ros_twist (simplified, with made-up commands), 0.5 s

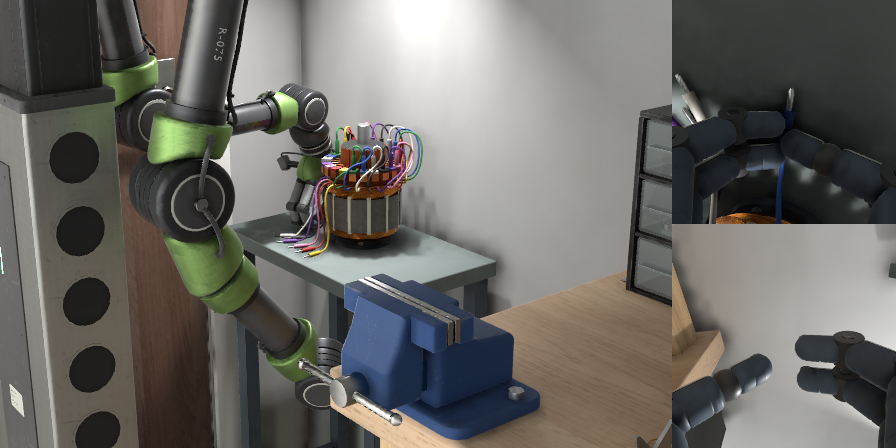R 391 -283 -2, 100 7 0, -7 100 1, 14, tips 0 -16 130, 12 15 131, -12 15 131. L 494 278 2, -21 -9 -97, 92 31 -22, 0, tips 0 7 129, 12 -8 131, -12 -6 131. Base. Camera -619 -1354 672, 55 77 -32, 81 -59 -1

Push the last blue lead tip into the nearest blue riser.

right_twist: {linear: {x: 0.000, y: 0.000, z: 0.000}, angular: {x: 0.00, y: 0.00, z: 0.00}}
right_gripper: {position: 0.014}
right_thumb: {thumb_x: 0.000, thumb_y: 0.000, thumb_z: 0.000}
right_index: {index_x: 0.000, index_y: 0.000, index_z: 0.000}
right_middle: {middle_x: 0.000, middle_y: 0.000, middle_z: 0.000}
left_twist: {linear: {x: -0.001, y: 0.000, z: 0.027}, angular: {x: 0.00, y: 0.00, z: 0.00}}
left_gripper: {position: 0.000}
left_thumb: {thumb_x: 0.000, thumb_y: -0.004, thumb_z: -0.004}
left_index: {index_x: 0.000, index_y: 0.004, index_z: -0.004}
left_middle: {middle_x: 0.000, middle_y: 0.005, middle_z: -0.002}
cmd_vel: {linear: {x: 0.000, y: 0.000}, angular: {z: 0.000}}
